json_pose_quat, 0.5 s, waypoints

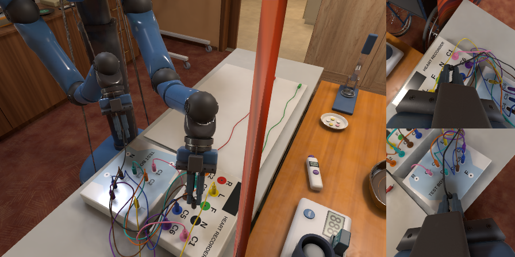R 542 157 122, 56 13 -82, 22 -97 0, 12. L 810 354 132, 56 -15 -82, -26 -97 0, 12. Base. Camera 1170 318 677, -75 7 -66, 11 99 -1
{"right": {"position": [0.542, 0.157, 0.122], "rotation": [0.034, -0.948, -0.108, -0.297], "gripper": 0.012}, "left": {"position": [0.810, 0.354, 0.132], "rotation": [0.038, 0.945, -0.127, 0.299], "gripper": 0.012}, "base": [0.000, 0.000, 0.000]}

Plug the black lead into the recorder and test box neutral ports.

{"right": {"position": [0.543, 0.155, 0.092], "rotation": [0.034, -0.946, -0.112, -0.301], "gripper": 0.000}, "left": {"position": [0.811, 0.351, 0.099], "rotation": [0.041, 0.946, -0.121, 0.299], "gripper": 0.000}}
